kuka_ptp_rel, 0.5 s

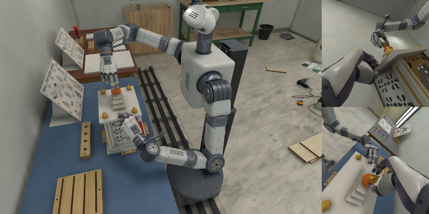R joints 107 33 -86 94 122 -70 -28, 495 -19 351, 0 -1 -100, 0 100 -1, 37, tips 15 21 124, 24 72 125, 6 73 125, -10 40 66, -21 39 60. L joints 1 18 2 115 117 -49 -75, 488 109 231, 49 -83 -26, -13 23 -97, 7, tips 16 -39 124, 25 -61 125, 8 -61 124, -10 -43 56, -22 -42 51. Torso joints 686. Base. Camera 477 873 895, -18 -76 -63, -97 24 -1

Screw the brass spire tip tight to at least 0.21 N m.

R: PTP_REL {A1 -4.45, A2 -16.75, A3 5.23, A4 -24.47, A5 8.96, A6 -34.95, A7 -50.42}
R: GRIP(37.2)
L: PTP_REL {A1 0.04, A2 0.03, A3 -0.09, A4 0.12, A5 -0.13, A6 0.13, A7 0.13}
L: GRIP(0.0)
